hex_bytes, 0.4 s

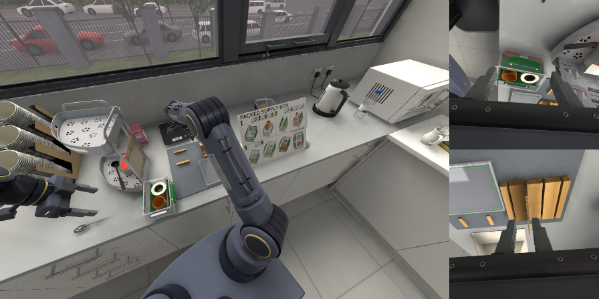R -124 571 574, 39 91 16, -38 0 93, 24. L -449 501 205, 37 91 20, -48 0 88, 80. Base. Head -35 49. Camera 696, 0 75 66, 100 0 0

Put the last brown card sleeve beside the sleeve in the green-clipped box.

8CF83EA29800800800C9380080080080080080045D800800800800800
